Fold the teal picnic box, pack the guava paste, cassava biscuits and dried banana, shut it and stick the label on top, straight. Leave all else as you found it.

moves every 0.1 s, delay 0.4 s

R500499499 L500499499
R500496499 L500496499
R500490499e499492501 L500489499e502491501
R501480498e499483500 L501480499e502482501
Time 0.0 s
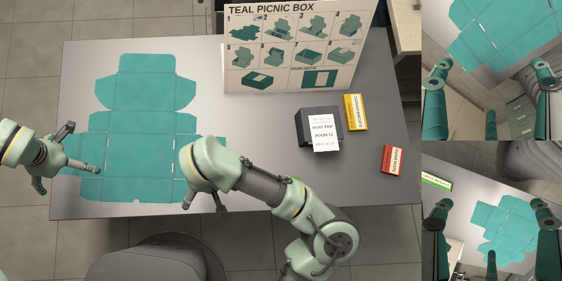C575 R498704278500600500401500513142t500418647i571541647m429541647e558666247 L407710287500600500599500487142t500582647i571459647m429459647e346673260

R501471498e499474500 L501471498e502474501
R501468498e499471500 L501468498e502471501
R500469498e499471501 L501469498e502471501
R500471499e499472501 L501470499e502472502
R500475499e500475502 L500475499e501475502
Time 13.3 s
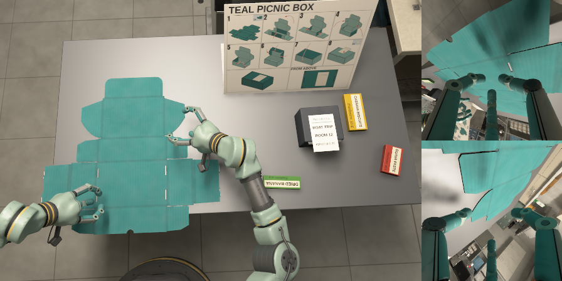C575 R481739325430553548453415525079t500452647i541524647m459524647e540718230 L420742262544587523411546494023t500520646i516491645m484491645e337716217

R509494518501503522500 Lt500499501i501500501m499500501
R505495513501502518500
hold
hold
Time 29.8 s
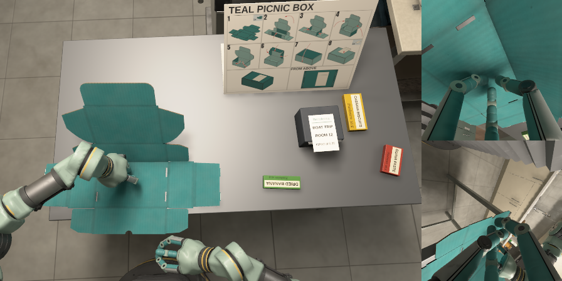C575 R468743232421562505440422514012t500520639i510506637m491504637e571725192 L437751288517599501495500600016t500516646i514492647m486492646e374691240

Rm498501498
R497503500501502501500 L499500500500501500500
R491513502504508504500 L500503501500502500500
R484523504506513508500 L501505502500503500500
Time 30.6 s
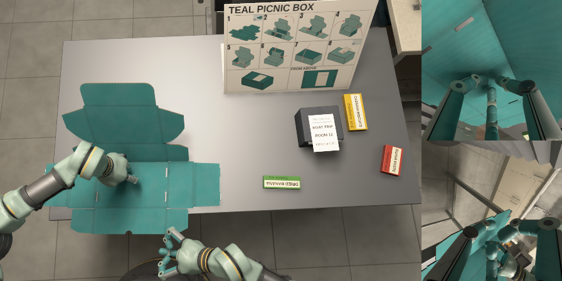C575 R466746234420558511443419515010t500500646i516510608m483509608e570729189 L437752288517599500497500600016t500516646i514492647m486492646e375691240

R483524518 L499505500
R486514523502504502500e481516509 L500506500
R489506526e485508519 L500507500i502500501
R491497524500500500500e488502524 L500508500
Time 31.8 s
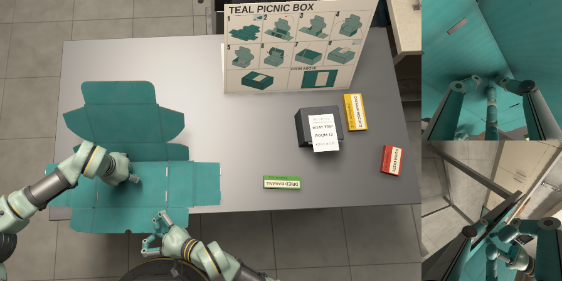C575 R455751249420552530453415522012t500496649i517510608m483509608e557742194 L437754289517599501499499600014t500516646i511493644m486492646e377692240

R499487543494498494500t500508496 Li511496506
R498495543494498495500t500507496 Li512495506
R499504543494498495500t500508496
R498508539496499496500 L499509495498501500500i512492506
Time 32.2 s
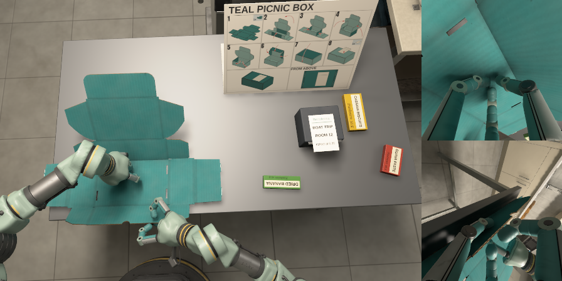C575 R455743258423560524446420526011t500497648i517510608m483509608e554734208 L438754289517599501499499600013t500516647i510494644m486492646e377692240

R498506528t500511494m504500498 Lt500498500i512490506
Rt500511494m505500497
Rt500511494m507498497 Li511486506
Rt500511494 Li511485505
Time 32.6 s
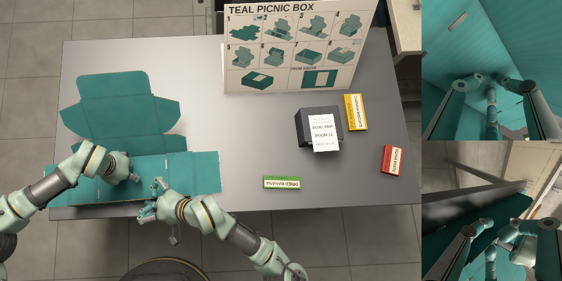C575 R455743270426565515441426531016t500496649i517510608m478511611e548728218 L438754290517599502499498600016t500517647i513499645m486492646e377692240

Rm509496496 Lt500498499i511484505
Rt500511494 Lt500498499i512485506
Rm510495495 Lt500498499i511485506
Rt500511493m510495495 Li511484506
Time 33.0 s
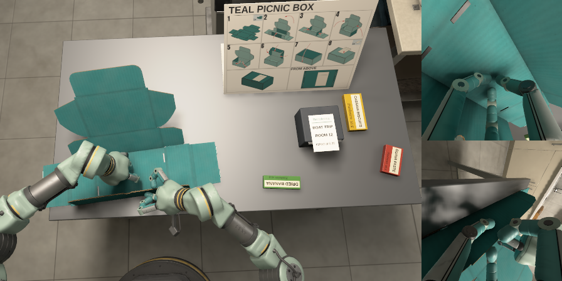C575 R455744273427567513439427532016t500498648i517510608m477514611e546727220 L437754290517599502500498600016t500517647i514499646m486492646e377692240

Rt500512493m511494495 Li512483507
Rm511494494 Li512482507
Li512481507
Rt500512493m510493494 Li512480507
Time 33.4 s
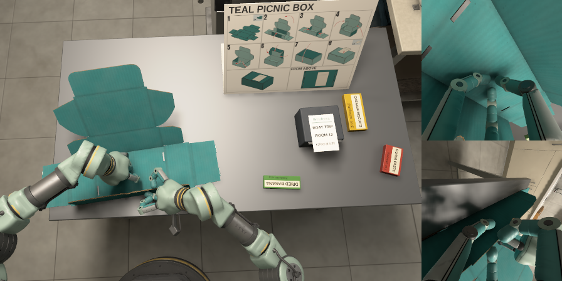C575 R455744273427567513439427532015t500499647i517510608m478514610e546727220 L437754290517599502500498600015t500515646i514498645m486492646e377692240

Li512479507
Rm510493493 Lt500501500i512479507
R498501505t500513492m511493492 Li512478507
Rm511492492 Li512477507
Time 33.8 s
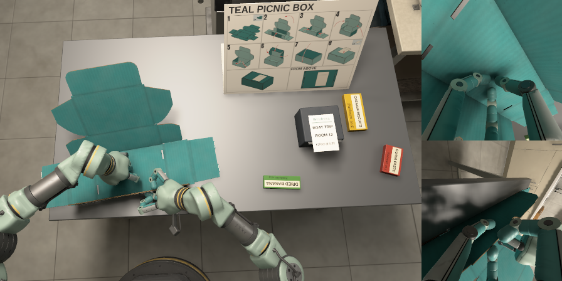C575 R455744273427567513439427532013t500499647i517510608m481512610e546727220 L437754290517599501500499600015t500515646i514497645m486492646e377692240

Li513476507
R498500504t500514492m510493492 Li513475507
R498496495504503502500m509493491 Li513475507
R498491483506504503500t500515491
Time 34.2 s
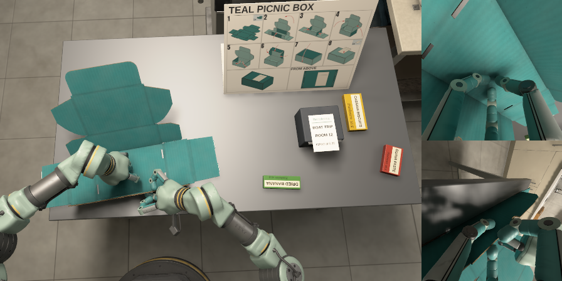C575 R455744273427567513439428532012t500499647i517510608m483511609e546727220 L437754290517599501500499600015t500516646i514496645m486492646e377692240

R498488471508504505500 L501508495i514477507
R500488462509504506500t500516490m507495491 Li515479507
R506496453510504507500t500518489m507496491 Li515480507
R514510446508503507500t500509494m498502502 L501508494t500504500i520480506m497498500
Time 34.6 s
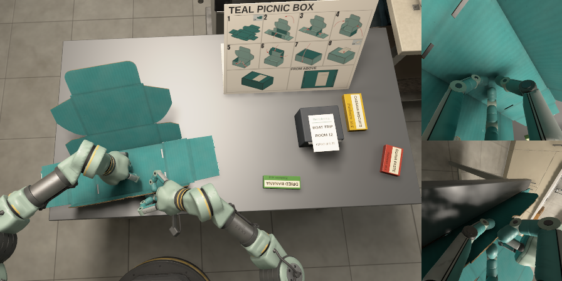C575 R455744270427566515440426531010t500497648i517510608m485508609e547728219 L437754290517599501500499600016t500516646i512489646m486492646e377692240

R530513455t500496503m495504506 L502502488500499502500t500505500i521480505m496498500
R546509469503501504500t500489507e545492446 L503496480500499505500t500504500i522482505m497498500
R560502485t500488508m495503504 L503496469502499509500t500510500i530480503m491495500
R566497493t500491505m496502502 L504498461503500511500t500503501i523485503m497498501
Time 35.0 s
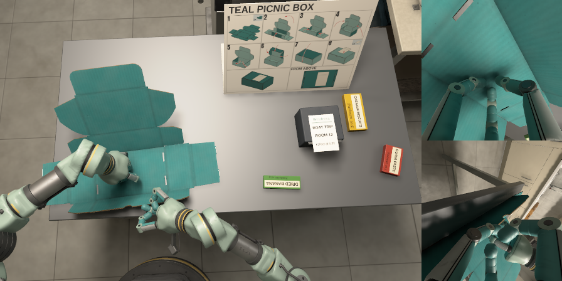C575 R456743258424560524446420526013t500514638i517510608m491504601e555733207 L437754290517599501500499600018t500517646i511485646m486492646e377692240

R565495499503498500500 L503501455504500511500t500510500i524487499m491495500
R559493501505495499500 L502504453503500510500t500508500i518492497m493496500
R546493504510491499500m499501501 L501504457502499507500i512496497
R531493507513487499500 L501502463501498503500i504501498
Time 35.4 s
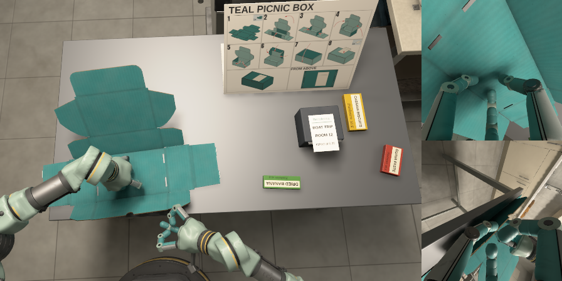C575 R473745251422557526449418525010t500503646i517510608m485508607e570729190 L439752282509600502499498600045t500525646i530472650m479488646e376689240

R519494508516484499500 L501500469500498501500i498505499
R511495508517483499500 L501499472500498500500i494508500
R507495508518483499500 L501499473500498500500i492510500
R505495508518483499500 L502499473500497500500i491511500
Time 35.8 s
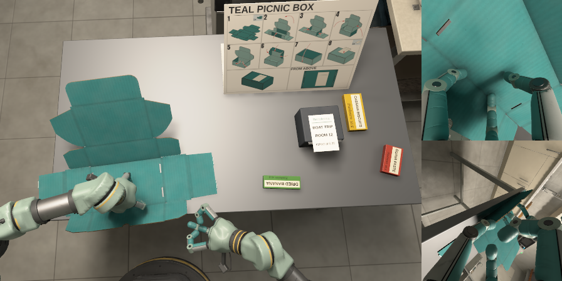C575 R490743252420555524446417513010t500500646i517510608m483509608e578719181 L439753269500600505499495600064t500533646i545468647m472484646e374688240

R504495508519483499500 L502499473i490509499
R502495508519483499500 L502499474500498500500i492505499m499499500
R502496508518482499500 L501499480i494502500m499498501
R501496509518482499500 L499499488499499499500t500498500i497500500m501499501
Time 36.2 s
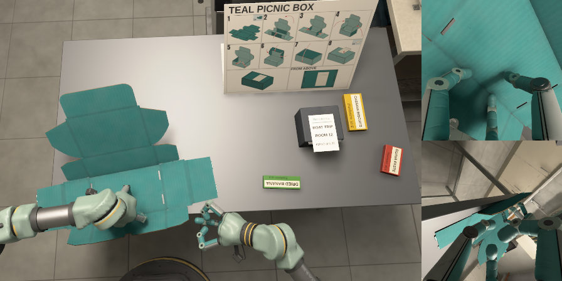C575 R493742255417552519446417487010t500500646i517510608m483510608e578720183 L440753261499600505497495600056t500533646i538479647m472485646e372688240

R501496509518483499500 L494497503499496496500i497501500m503500500
R500495509518483499500 L489495515498493493500t500491497i489506496m511506496
R499495508518483499500 L484494519497489489500t500481493i477513490m523513489
R499495509518483499500 L481494515496487487500t500477491i473515486m527515485
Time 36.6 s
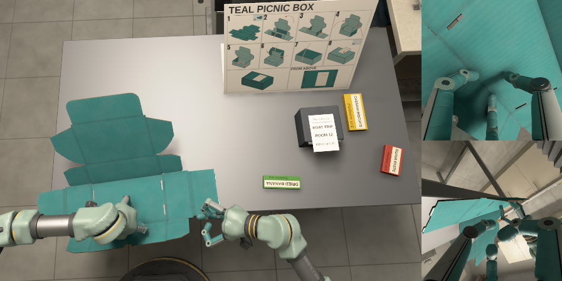C575 R494741258414549513450423461010t500500646i517510608m483510608e575721187 L441753254499600505495495600050t500533646i530483647m472485646e372689239

R498496509518483498500 L479496511496485485500t500502503i502499504m496497504
R497496509518483498500 L478497508495485484500t500504504i503498505m496498506
R494497510518483499500 L478497508495484484500t500510506i511494508m487492509
R490498511517483499500 L478497508495484484500t500499500i499501500m501501500
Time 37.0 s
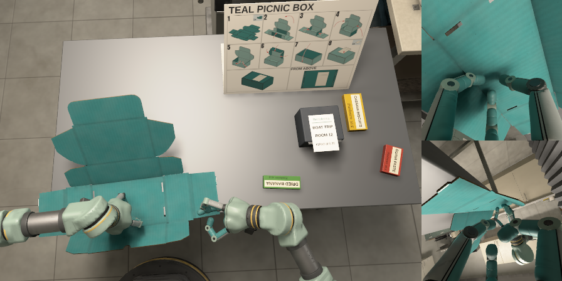C575 R495740261413548506459433438010t500500646i517510608m483510608e573722193 L437752259509600503485499599008t500515640i510494639m492495638e364692237

R477501515515486499500 L479497508496484485500t500500501i502499502m498499502
R465503517511489499500 L479497507496484485500t500494499i495502498m505503498
R467504514 L479497508496485485500t500486495i485508492m515509492
R478502508 L479497507496485485500t500497501i498501501m501500501
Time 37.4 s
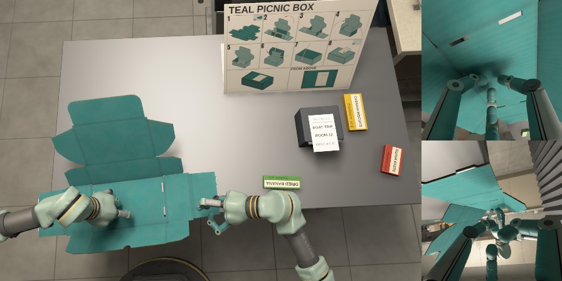C575 R493739264413549499472448419010t500500646i517510608m483510608e569721199 L431751262526597500468508594023t500521646i516491645m484491645e352699232

L484498505497489488500t500496499i494503498m506503498
R497499499501500500500 L491498502t500505504i506496505m493496505
Lt500503502m495497503
hold
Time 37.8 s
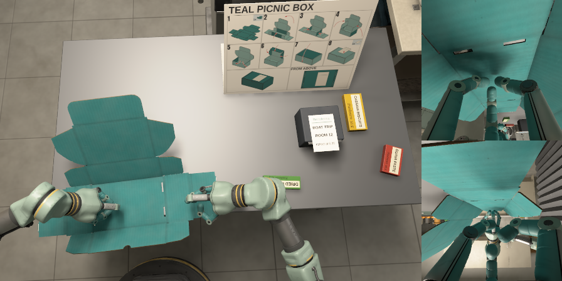C575 R484741269414550495480456412010t500500646i517510608m483510608e562723208 L425751265541591501455519587002t500511643i508496642m493496642e342705225

hold
hold
hold
hold
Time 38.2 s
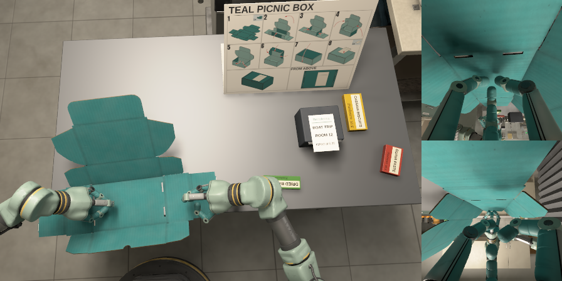C575 R483741269414550495480457412010t500500646i517510608m483510608e562724208 L423750265547588502451523584014t500515647i513492646m487493646e339708222

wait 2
Rt500495502i501501503m499501503
Rt500471508i512507521m488507521
Rt500432503i543524533m458524533
Rt500413488i568539520m432539520
Rt500427478i563536502m437536502
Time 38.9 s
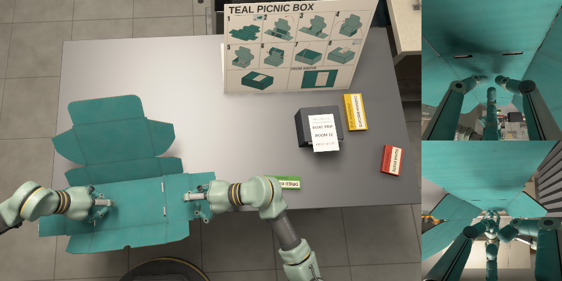C575 R483741269414550495480457412013t500497648i517510610m483510610e562724208 L423750265547588502451523584015t500516647i513492647m487492646e339708222

Ri539523489m461523489
Rt500481486
Rt500491493i507504494m493504494
Rt500494494
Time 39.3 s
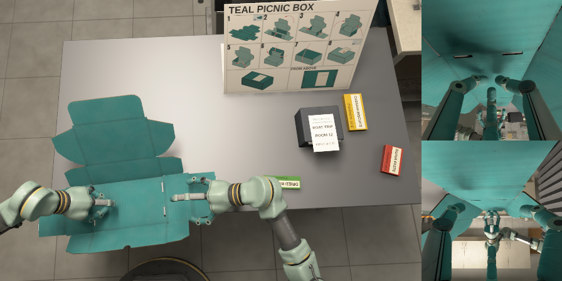C575 R483741269414550495480457412142t500405638i584549637m416549637e562724208 L423750265547588502451523584015t500516647i513492647m487492646e339708222

Rt500497497
L505499498500502502500t500503500i503498500m497498500
L516499497502506507500
L527500496503510512500t500506500i505497500m495497500
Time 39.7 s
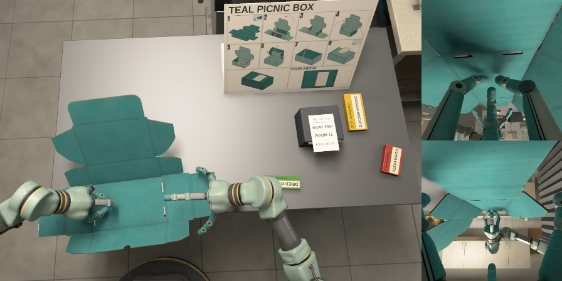C575 R483741269414550495480457412142t500393628i594554630m406554630e562724208 L423750265547588502451523584015t500516647i513492647m487492646e339708222

L534500495504512515500i504498500
L536500495504513517500t500506500i506497500m494497500
L537500495505514517500
L536500495505514517500t500506500i506497500m494497500
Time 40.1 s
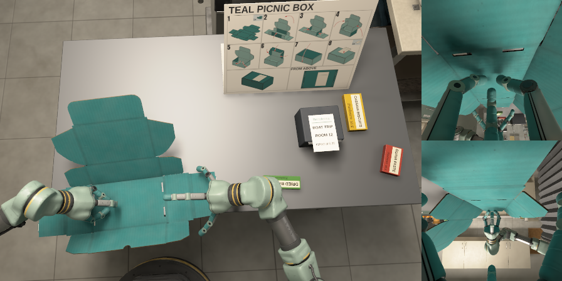C575 R483741269414550495480457412142t500392627i595555629m405555629e562724208 L427751265542591501455520587022t500519647i516490647m484490646e344706226

L536500495505514516500i504498500
L536500495504514516500t500506500i505497500m495497500
L537500494504514516500
L535501491504513515500t500504500i504498500m496498500
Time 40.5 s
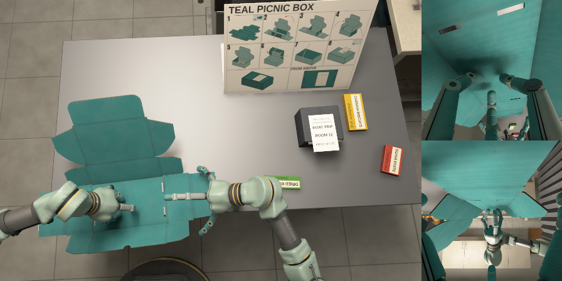C575 R484741269414550495480457412142t500392627i595555629m405555629e562724208 L438751264525597501466508594035t500526647i522487647m478487646e359698235

L529503483504511513500
R499498498 L521504478503509509500
L511503479502507505500
L503501482501507502500
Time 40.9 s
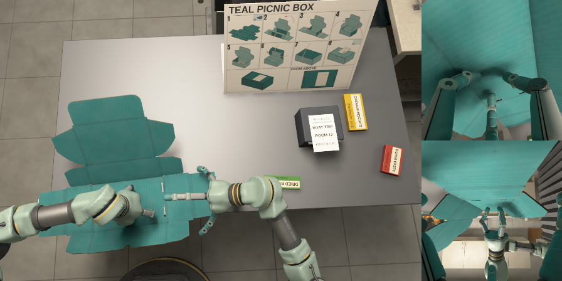C575 R484741269414550495480457412142t500392627i595555629m405555629e562724208 L450752262507600503480499598047t500532647i527484647m473485646e378691240

L498500486500506501500
L498499488500506500500
hold
L495497499499500498500t500498500i498501500m502500500
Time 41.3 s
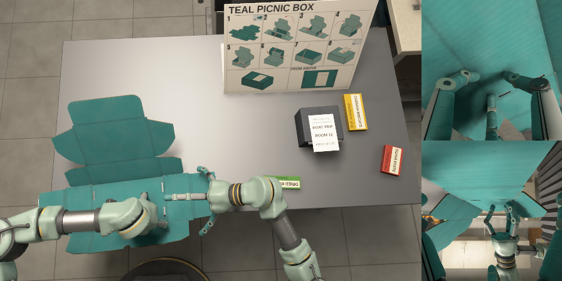C575 R484741269414550495480457412142t500392627i595555629m405555629e562724208 L455753256499600505490495599050t500533647i528484647m472484646e386689241

L486495511498496495500t500493498i492504498m508504498
L476494517497491491500t500486495i483510493m517509493
L468494517497488488500t500476490i472516485m528516485
L464495513496486486500t500499502i500500502m500500502
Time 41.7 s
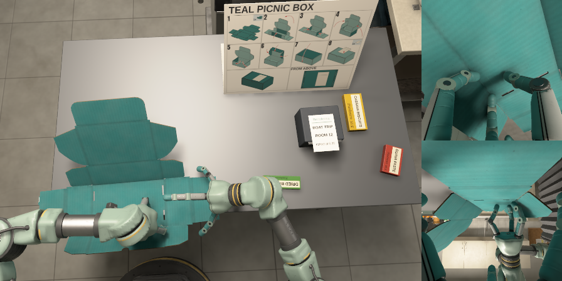C575 R484741269414550495480457412142t500392627i595555629m405555629e562724208 L454753254500600505494495600049t500532647i528484647m472484646e385688241

L462496510496485485500t500502502i501500503m499499503
L462497508496484484500t500510506i511494508m489494508
L462497508496484484500t500500501i500500501m500500501
L461497507495484484500t500490497i489506495m511506495
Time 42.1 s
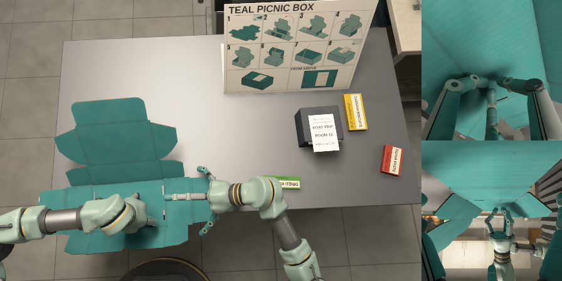C575 R483741269414550495480457412142t500392627i595555629m405555629e562724208 L445752260513599502481501598013t500517643i511494641m489493641e372692239

L461497507495484484500t500498500i501499501m499499501
L461497507495484484500t500494498i493504497m506504498
L462497507496484485500t500503503i505497504m494497504
L467498506496487487500t500500502i502499503m498499503
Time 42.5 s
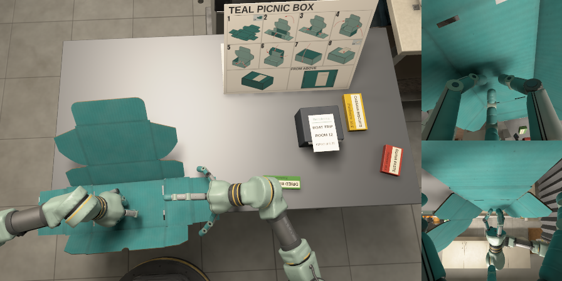C575 R484741269414550495480457412142t500392627i595555629m405555629e562724208 L435751262528596501466509594017t500519645i513493644m487492644e354699233

L478498504t500498499i497502499m503502499
L489499501499496495500t500484492i481511488m520511488
R500499499 Lt500498499i497502499m503501499
Lt500495498i493504496m506504496
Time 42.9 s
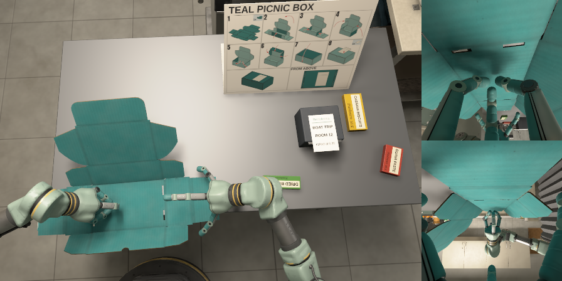C575 R483741269414550495480457412142t500392627i595555629m405555629e562724208 L423751265543590502453521586016t500517646i513493645m486492645e340705224

L500499499t500506504i508494505m492495505
R499499499 Li507495504
R494503499500499499500 L498504497500498500500
R487507499500498498500 L496509494500496500500
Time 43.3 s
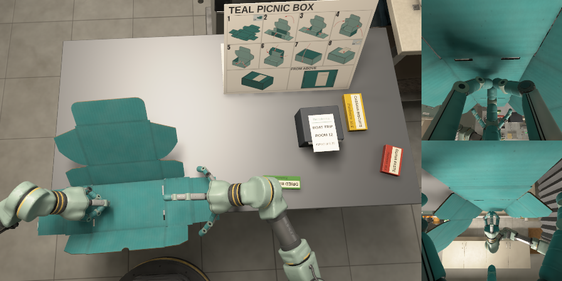C575 R484741269414550495480457412142t500392627i595555629m405555629e562724208 L421751265547588503451524584000t500510643i506497642m493497642e337707221

R482511498500497497500 L491513494
R480512498501497497500 L487513495
R478509498501498497500 L488509497t500501500
R477505498501499497500 L492508497
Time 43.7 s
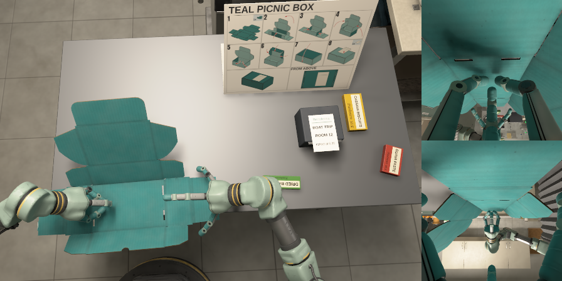C575 R482742269414551494480457412142t500392627i595555629m405555629e561724208 L421752265547588503450524583015t500515646i513492646m486493647e337708221

R476502498500500497500 Lt500505503i504501501
R477500498500500496500t500501501 Lt500507504i505501502
R483498498500500496500t500504503i496498503m504498503 Lt500508504i506502502
R489495498501500496500t500507505i492496507m508495507 Lt500509504i507502502
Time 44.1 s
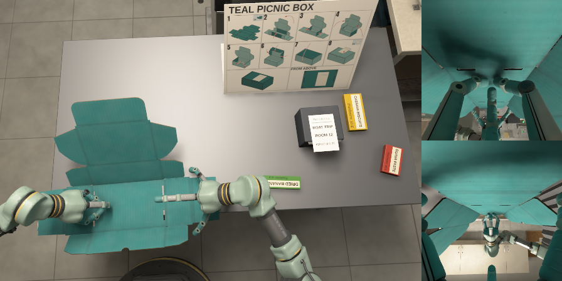C575 R476745268416553493481458411142t500392627i595555629m405555629e557726211 L418754264547588505449523583011t500511644i510491645m486492647e335709218

R494493498501500496500t500510507i486493511m513492510 Lt500510504
R496493499500500496500t500509506i486493511m512493510 Lt500511505i508502503
R498492499500500496500t500508505i486493509m512493507 Lt500512505
R497492499500500497500t500509506i486493507m513493506 Lt500512505i509501503
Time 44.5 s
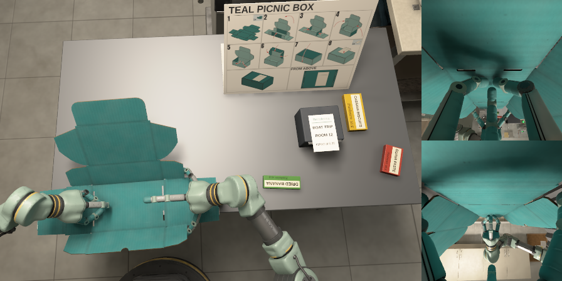C575 R470745268418557493479459411142t500396631i593553631m410552633e555726214 L418754264547588505449523583011t500511644i510491645m486492647e334709218

R497492499501500497500t500511507i487493506m511493504 Lt500513506i510501503
R497492499501500496500t500509506 Lt500514506
R497492499501500496500t500505504i496498502m502499501 Lt500515506i511501503
R497492499501500496500t500501501i500501500m498501499
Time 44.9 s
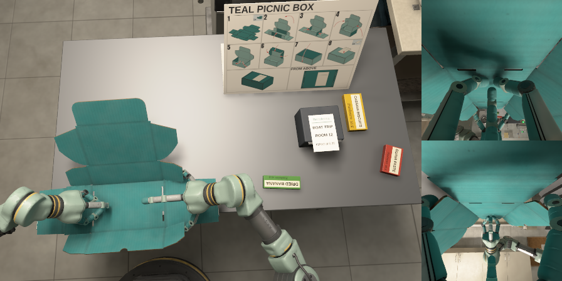C575 R470744268421561492478460411142t500405636i581546639m424544642e555723215 L418754264547588505448523583012t500512645i511492645m486492647e334709218

R498492499500500496500t500499499m499501499 Lt500516506i511500504
R498492499500500496500t500505502i495497503m506497500 Li511499504
R499492499500500496500t500504502i495498503m505497501 Lt500517506i512499504
R497492499501500496500i496498502
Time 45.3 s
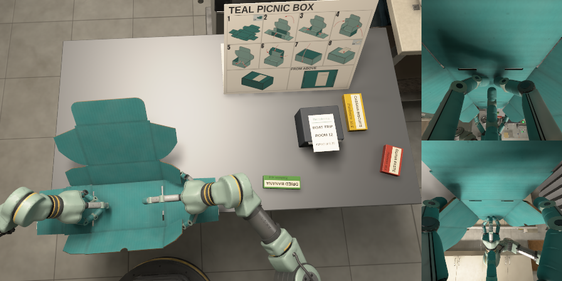C575 R470742268424564493476462411142t500411641i576542642m429541644e555721217 L418753264547588505449523583012t500513645i512493646m486492647e334709218

R488494498t500499500i499500500m499500500 Lt500518506
R476496498t500504502i496498502m502499500 Lt500519506i513498504
R466499497t500502501i498500501m500500499
R461501496t500503501i497500502m500501500 Lt500519506i513497504
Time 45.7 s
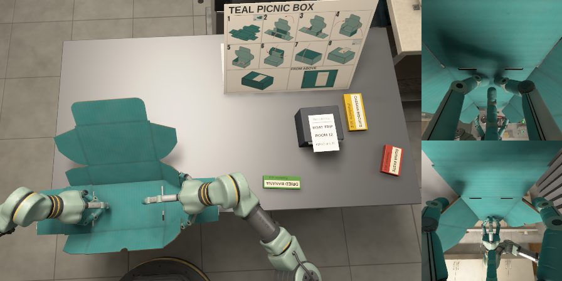C575 R470740268426567493474463411142t500414642i573540644m433538644e555719218 L418753264547588505449523583013t500513646i512493646m486492647e334709218

R458503496m499501500 Li513496504
R457504496t500510505i489496506m506497501
R457506495t500503501i495499502m499500500e470513513
R458506495 Li513495505
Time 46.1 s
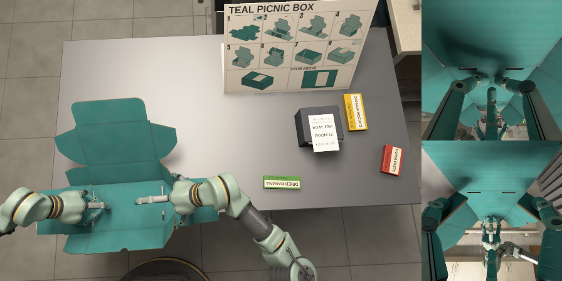C575 R462739267427568494474464411142t500414643i574540644m434538644e550720222 L418753264547588505449523583014t500514646i513494646m486492647e334709218

R469505496t500497497i499501499m497502500
R482503498t500497498 Li513495505
Rt500499499i501502498 Lt500518505i513495505
Ri502502498 Li513495505
